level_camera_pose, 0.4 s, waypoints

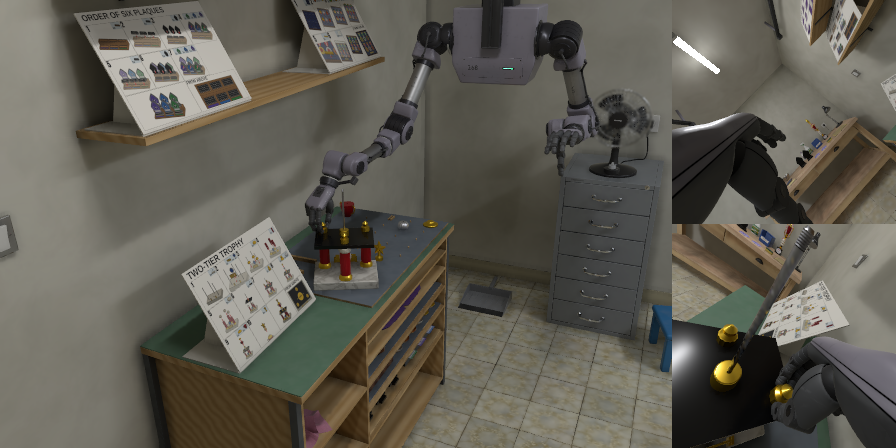R -75 795 1895, 1 100 0, -62 1 -78, 18, tips 13 30 124, 22 63 124, 5 63 124, -11 40 63, -27 37 57. L 617 548 1736, -31 65 -69, 48 73 48, 96, tips 15 12 123, 26 -105 124, 5 -106 125, -16 -106 122, -40 -102 103. Base. Camera 975, -2 38 92, 100 4 0
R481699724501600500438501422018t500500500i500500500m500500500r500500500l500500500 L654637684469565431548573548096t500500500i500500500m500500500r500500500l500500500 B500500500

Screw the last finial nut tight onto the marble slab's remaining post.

R481699723501600500401501488016t501499500i500501500m500501500
